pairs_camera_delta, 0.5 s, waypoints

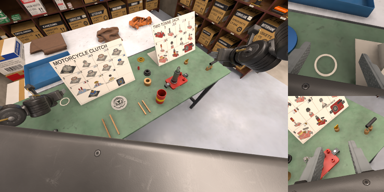R 359 -200 522, 5 -39 92, 100 5 -3, 44. L -534 -13 654, -36 -28 89, 88 -40 23, 88. Base. Camera 671, 0 -51 -86

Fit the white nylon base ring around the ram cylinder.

R: position x=-1 y=+0 z=+0 | L: position x=+0 y=+34 z=+46 rotation rx=-0.3 ry=-2.2 rz=-2.8
